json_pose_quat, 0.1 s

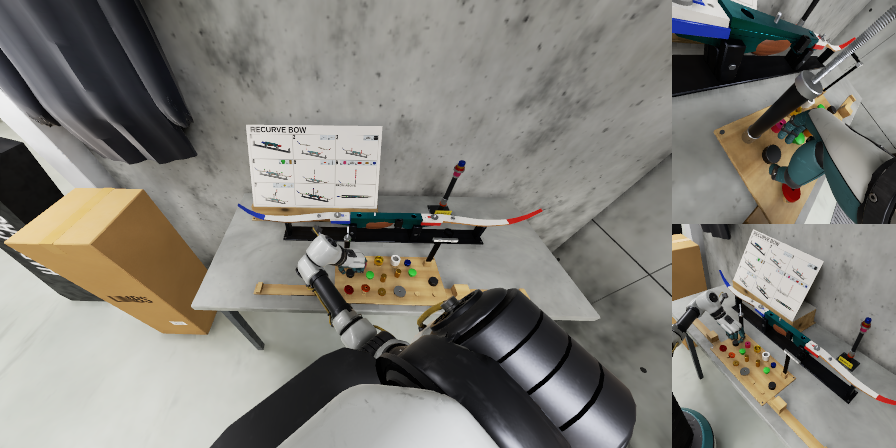R 389 -340 44, 0 0 -100, -16 -99 0, 41, tips 15 19 124, 23 75 125, 6 75 126, -10 40 66, -21 39 60. Base. Head -34 47. Camera 57 -48 756, 56 -38 -73, -57 -82 0
{"arm": {"position": [0.389, -0.340, 0.044], "rotation": [0.002, 0.997, -0.080, -0.001], "gripper": 0.041, "thumb": [0.015, 0.019, 0.124], "index": [0.023, 0.075, 0.125], "middle": [0.006, 0.075, 0.126], "ring": [-0.010, 0.040, 0.066], "little": [-0.021, 0.039, 0.060]}, "base": [0.000, 0.000, 0.000], "head": [-0.601, 0.820]}

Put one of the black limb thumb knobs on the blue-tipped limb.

{"arm": {"position": [0.389, -0.340, 0.024], "rotation": [0.002, 0.997, -0.080, 0.001], "gripper": 0.042, "index": [0.023, 0.075, 0.126], "middle": [0.006, 0.076, 0.125], "ring": [-0.010, 0.041, 0.066], "little": [-0.021, 0.039, 0.059]}}
